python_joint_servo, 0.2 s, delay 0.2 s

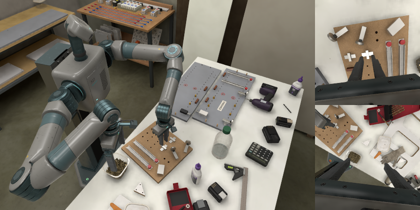R joints 104 71 -71 123 -67 114 -133, 425 -399 1165, 0 0 -100, 18 -98 0, 122. L joints 99 2 -113 95 97 -66 63, 532 -90 887, 0 0 -100, -46 -89 0, 28. Torso joints 710. Base. Camera 750 -828 1971, -23 67 -71, 95 30 -2
right.servo_j([1.815, 1.236, -1.232, 2.141, -1.176, 1.995, -2.316])
right.gripper.move(0.122)
left.servo_j([1.727, 0.029, -1.980, 1.661, 1.697, -1.156, 1.102])
left.gripper.move(0.028)
torso.move(0.710)
base.move(0.000, 0.000, 0.000)

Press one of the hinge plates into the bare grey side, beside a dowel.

left.servo_j([1.701, 0.024, -1.996, 1.650, 1.672, -1.140, 1.104])
